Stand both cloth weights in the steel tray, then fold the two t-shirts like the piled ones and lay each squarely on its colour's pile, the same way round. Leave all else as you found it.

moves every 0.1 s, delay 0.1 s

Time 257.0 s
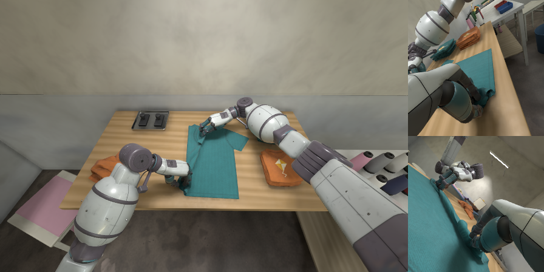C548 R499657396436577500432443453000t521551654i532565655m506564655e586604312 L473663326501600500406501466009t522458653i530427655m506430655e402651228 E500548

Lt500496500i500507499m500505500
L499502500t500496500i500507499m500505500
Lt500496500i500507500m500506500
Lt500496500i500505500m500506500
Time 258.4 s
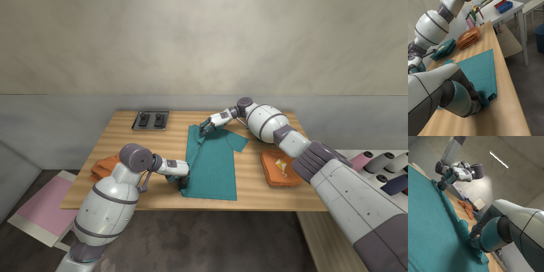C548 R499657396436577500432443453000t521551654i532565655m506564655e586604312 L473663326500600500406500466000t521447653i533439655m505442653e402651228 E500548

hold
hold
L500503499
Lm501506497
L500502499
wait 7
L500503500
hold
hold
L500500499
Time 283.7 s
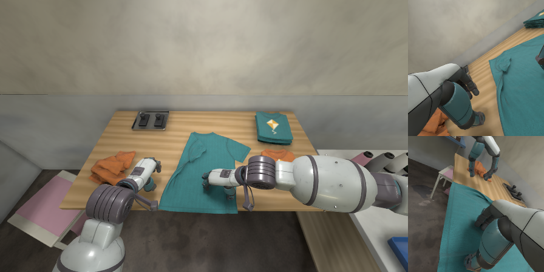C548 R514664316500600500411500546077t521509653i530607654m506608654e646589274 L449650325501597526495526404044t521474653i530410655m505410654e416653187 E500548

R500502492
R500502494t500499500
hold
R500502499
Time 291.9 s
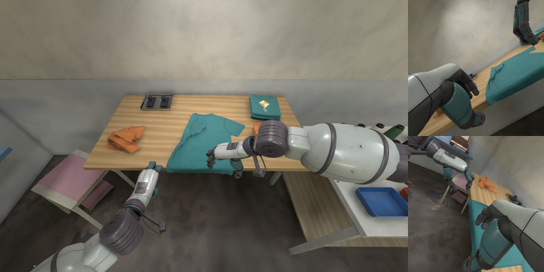C548 R519641330500600500411500545089t521503653i530613655m506613655e649575279 L452656326501580560498560420044t521474653i530410655m505410654e371629188 E500548

L504513498518498499500e544519456
L504512499518498499500e541516466
L505514499517499500500e529512480
L505514502516499500500e515508496
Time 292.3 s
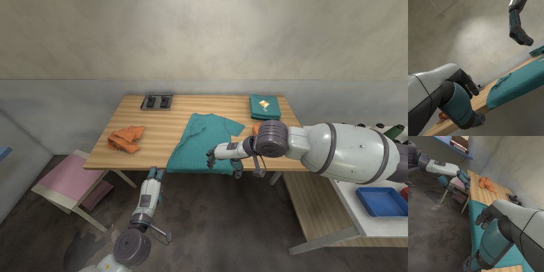C548 R519641330500600500411500545089t521503653i530613655m506613655e649575279 L453659326500565576500576435044t521474653i530410655m505410654e383635175 E500548

L505514505517500500500e507508508
L505513507518500500500e503508518
L505513509517500500500e501510525
L505511511517500500500
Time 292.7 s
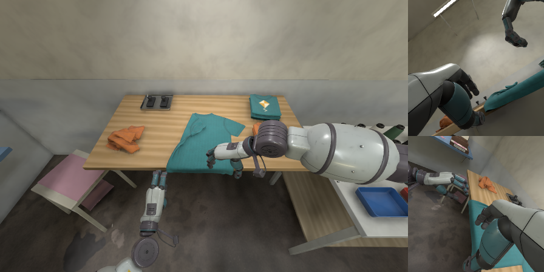C548 R519641330500600500411500545089t521503653i530613655m506613655e649575279 L455664329500543590500590457044t521474653i530410655m505410654e388638177 E500548

L505512510515500500500
L505510510514500500500
L504508508511500500500
L502506506507500500500
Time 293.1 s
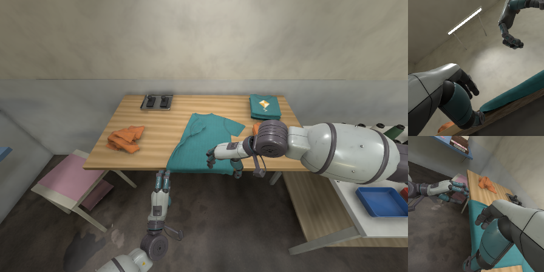C548 R519641330500600500411500545089t521503653i530613655m506613655e649575279 L457668333500522598500598478044t521474653i530410655m505410654e389643189 E500548

L501503504503500500500
hold
hold
hold
L500500503
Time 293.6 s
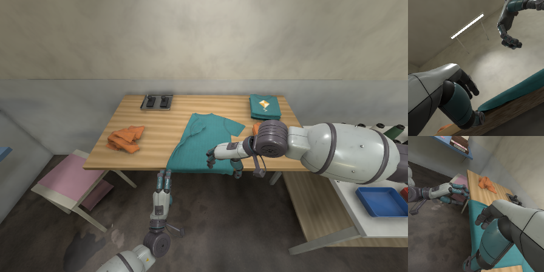C548 R519641330500600500411500545089t521503653i530613655m506613655e649575279 L458669334500517598500598483044t521474653i530410655m505410654e391645194 E500548

L500500507
L500500511
L500500513
L500500513
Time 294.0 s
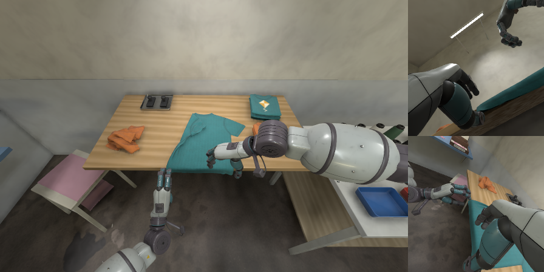C548 R519641330500600500411500545089t521503653i530613655m506613655e649575279 L458669338500517598500598483044t521474653i530410655m505410654e392646197 E500548

L500500513
L500501510
L500501507
hold
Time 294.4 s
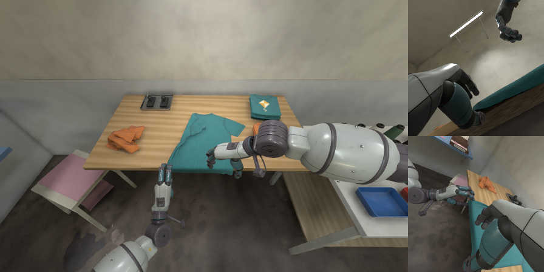C548 R519641330500600500411500545089t521503653i530613655m506613655e649575279 L458669343500517598500598483044t521474653i530410655m505410654e393646199 E500548

hold
hold
L500499500t500496500i500504500m500503501
L500499500t500494500i500506500m500504501
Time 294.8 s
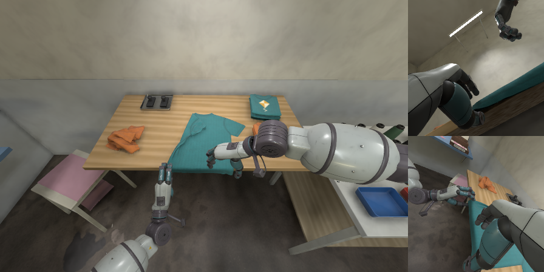C548 R519641330500600500411500545089t521503653i530613655m506613655e649575279 L458669343500518598500598482044t521474653i530410655m505410654e393647200 E500548

L500499500m500505500
L500499499t500495500i500506500m500506500e502500497
L500499498t500495500i500506500m500506500e502500496
L500499497t500495500i500506500m500506500
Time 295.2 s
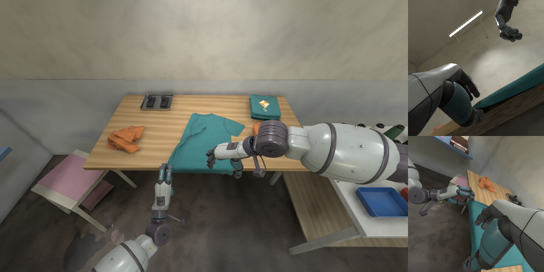C548 R519641330500600500411500545089t521503653i530613655m506613655e649575279 L458669343500518598500598482030t522467653i530417655m505416655e393647200 E500548

L500499498t500496500i500506500m500506500
L500498498t500495500i500506500m500506500
Lt500495500i500506500m500506500
L500499498t500495500i500506500m500506500
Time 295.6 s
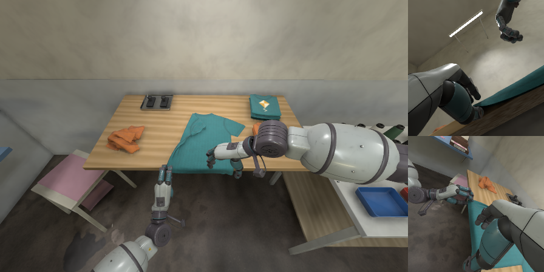C548 R519641330500600500411500545089t521503653i530613655m506613655e649575279 L458668342500518598500598482017t522462654i530425655m505424655e393647199 E500548

Lt500495500i500506500m500506500
L500499500t500495500i500506500m500506500
Lt499495500i500507500m500506500
L499500501t499494499i500507499m500506499
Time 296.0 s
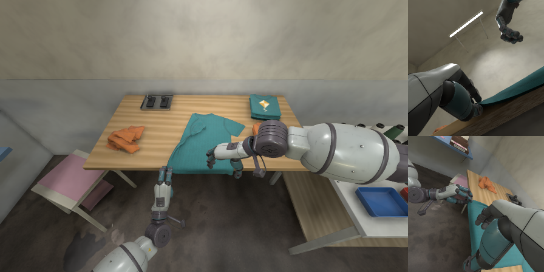C548 R519641330500600500411500545089t521503653i530613655m506613655e649575279 L458667342500518598500598482004t522456654i530432655m505431655e393646198 E500548

Lt500494500i500507499m500506500
Lt500494500m500506500
Lt501493498i500506498m501503499
Lt502480493i499514495m501508496
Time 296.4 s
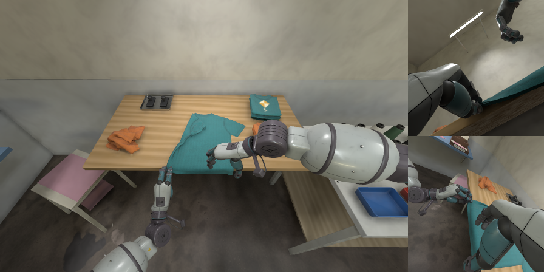C548 R519641330500600500411500545089t521503653i530613655m506613655e649575279 L458667342500518598500598482000t521454655i530435656m505436656e393646198 E500548

Lt503470488i498521491m501511494
Lt504467487i498523490m501512494
hold
Li495518492
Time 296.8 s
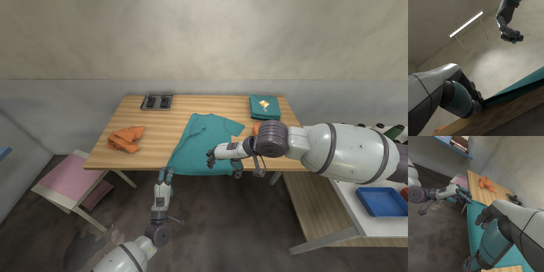C548 R519641330500600500411500545089t521503653i530613655m506613655e649575279 L458667342500518598500598482000t520452654i533439655m505438655e393646198 E500548

Li496520491
hold
hold
Lt505469487
hold
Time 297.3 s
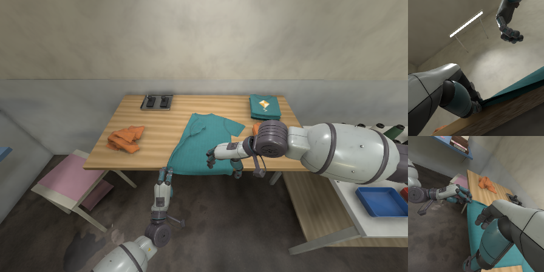C548 R519641330500600500411500545089t521503653i530613655m506613655e649575279 L458668342500518598500598482000t520452654i531439654m506437655e393646198 E500548

hold
L501500500e491497509
Le483493518
L500500501e480491522
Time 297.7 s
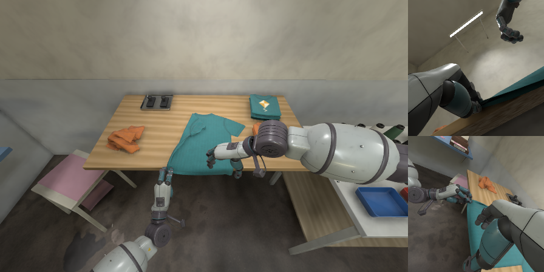C548 R519641330500600500411500545089t521503653i530613655m506613655e648575279 L458667342500517598500598483000t520452654i531439654m506437655e391646200 E500548

L500500501e481491522
Ri500499500m500499500 Le482491522
R502499503t500504500i500495500m500496500 L500498500500500503500
R504498507t500507500i500492500m500492500 L500496500500500507500
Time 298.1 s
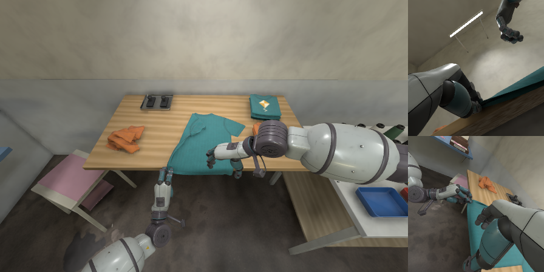C548 R519641330500600500411500545089t521503653i530612655m506612655e649575279 L458667342500517598499598483000t520452654i531439654m506437655e382641210 E500548

R506498512500499500500t500510500i500490500m500490500 L502494500500500511500
R507497515t500511500i500489500m500489500 L502492501499500514500
R508497517t500510500i500489500m500489500 L502492501499500516500
R507498518500499500500t500509500i500489500m500489500 L502492500499501516500
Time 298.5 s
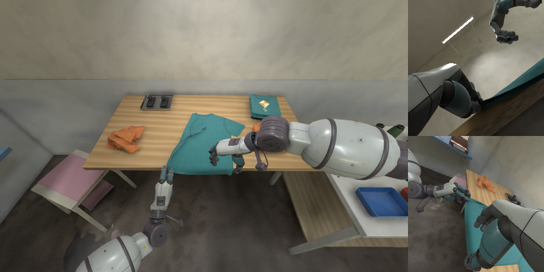C548 R521640335500600500410500544069t521513654i530602655m506602655e649574279 L458665342497518598485597482000t520452654i531439654m506437655e379640210 E500548

R507498518t500509500i500495500m500495500 L503492500499501516500
R506498517t500507500i500495500m500495500 L503492500500500516500
R505499518500499500500t500503499i500496499m500497499 L503493500500500516500
R503500518t500499500i500499500m500499500 L504494500499500516500
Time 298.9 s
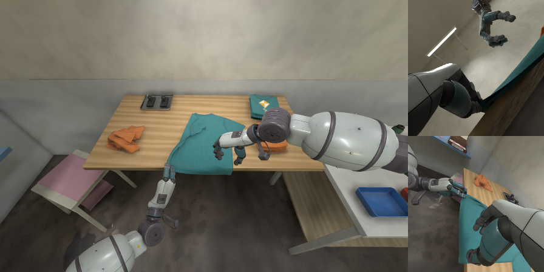C548 R524639343500600500410500543048t522523654i530592655m506592655e648573280 L459662342492517598462590481000t519452654i531440654m506437655e375636209 E500548

R502500518500499500500t500501500i501500500m500499500e496497507 L504494500499500516500
R502500518500499500500t500507499i500497500m500498500e497496507 L504493500499500515500
R502499518501498500500t500501500i500500501m500499500 L505493500499500515500
R502500518t499500500i500501500 L506494500499500516500
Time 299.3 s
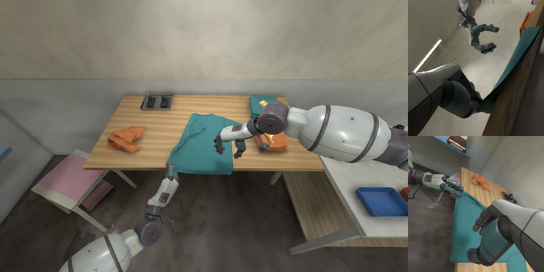C548 R525639352500600500409500541041t522527653i530589654m506589654e646572284 L461658342487516598439577479000t519451654i531440654m506437655e372634208 E500548

R502500519500499500500t500498500i500502500m500501500 L507494500500500516500
R502501519500498500500t500499500 L506495500500500516500
R501500519 L507495500499500516500
R500499519500499500500 L507496500499500516500
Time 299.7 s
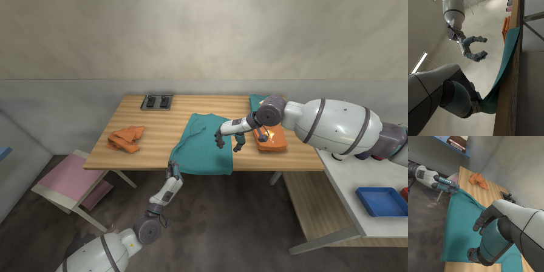C548 R526640359500600500408500539044t521526653i530590654m506590654e644572287 L463656342483513598424562479000t519451654i531440654m506437655e372634206 E500548

R501500519500498500500 L507496500500500516500
R500500518 L507497500500499516500
R499500518500498500500 L507498500499499515500e513508489
R500500519501498500500 L508498499499499515500e515509489
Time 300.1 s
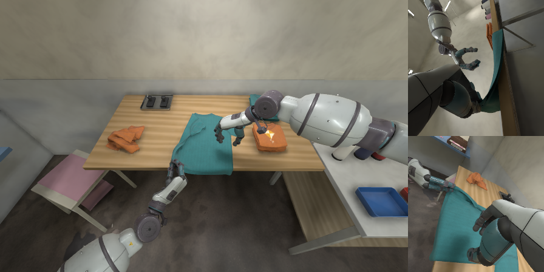C548 R526639368500600500407500536044t521526653i530590654m506590654e639573292 L467654342479509597411539477000t519451654i531440654m506437655e377637201 E500548

R499500519501498500500 L508498500500499516500e517510489
R499500519500498500500 L508498500500499516500
R499500519500498500500e490498512 L508499500500500516500e515509493
R498500518500498500500 L508499500500500516500e504503504
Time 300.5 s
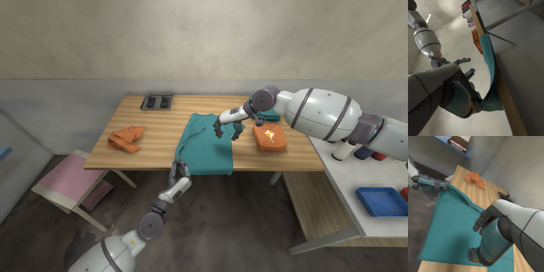C548 R526639375500600500406500534044t521526653i530590654m506590654e636574295 L470654342476505597405520476000t519451654i531440654m506437655e383641198 E500548

R498500517500498500500 L509499500500499516500e491497518
R497499518500498500500 L508500501500499517500e485493527
R497502518500498500500 L508503500499499517500
R496501517501498500500 L508502500499499516500
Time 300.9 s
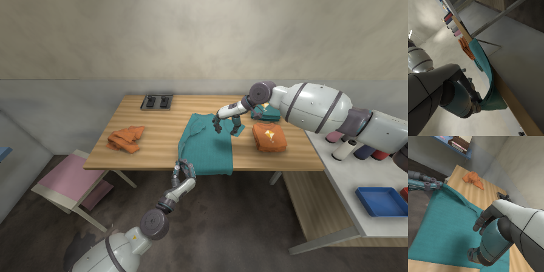C548 R525639383500600499405500530044t521526653i530590654m506590654e631574300 L474653343475498597403496475000t519451654i531440654m506437655e381641204 E500548

R495501516501498500500 L509503499500500516500
R495501516500498500500 L508503499500500516500
R494501516500498500500 L508503500500499516500
R494502516501498499500 L508503501500499516500
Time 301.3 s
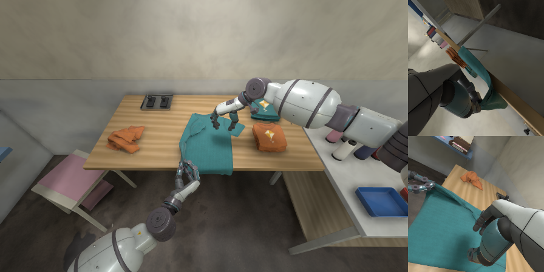C548 R522640391500600499404500527044t521526653i530590654m506590654e624575306 L477654342475491596408470474000t519451654i531440654m506437655e378639216 E500548

R493502515501498499500 L508503500500500516500
R494502514500498500500 L507503500500500516500
R493502514500498500500 L507504500500499516500
R493503514500497500500 L507505500500499515500
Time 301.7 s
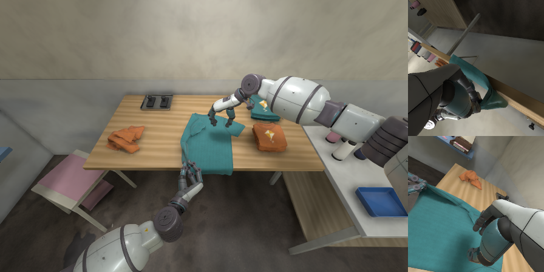C548 R520641398500600500403500524044t521526653i530590654m506590654e617576310 L481656342477485596419449473000t519451654i531440654m506437655e380640223 E500548

R492503513500497500500 L506505500500499515500e505502516
R492503513501498500500 L505506501500499516500e506502515
R492503513501498500500 L505507500500499516500e508504512
R491503512500497500500 L506507500500499516500
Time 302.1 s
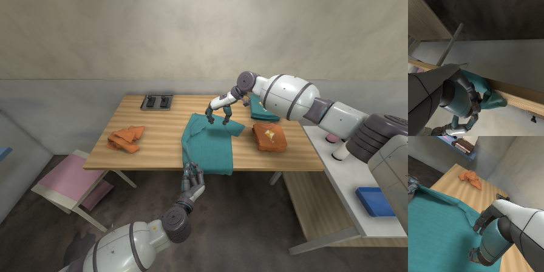C548 R516642404500600500402500520044t521526653i530590654m506590654e610578314 L483658342480479596433431471000t519451654i531440654m506437655e382641229 E500548

R492504510500497500500 L505507500500500516500
R492503510501498500500 L504506500501500516500
R493505509500498500500e486498507 L503507500501499516500
R491505508500498500500 L503508500500499515500
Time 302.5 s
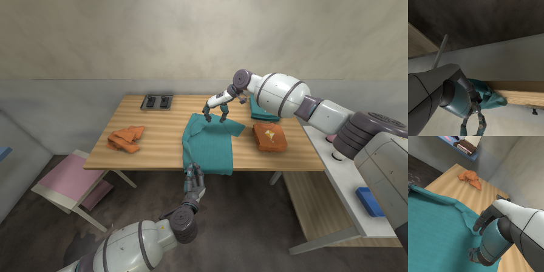C548 R512644408500600500401500516044t521526653i530590654m506590654e603578318 L485661342486474595452417470000t518451654i531440654m506437655e386642232 E500548

R493504508501498500500 L503507500500500514500
R493504506500498500500 L503507500501500513500
R496503505 L501505500501499510500
R496502503500499500500 L501503500500499507500
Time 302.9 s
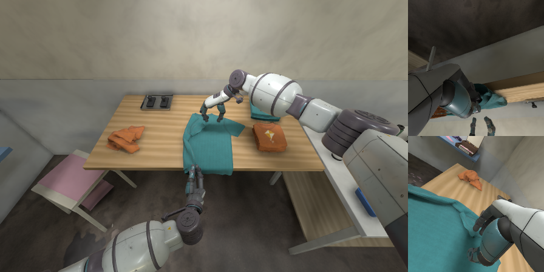C548 R509646411500600499401500513044t521526653i530590654m506590654e598579320 L487664343491470595470410469000t518451654i531441654m506437656e389644235 E500548

L501503499500500504500
R499500501 L501501500500500502500
L500500500
R500500500
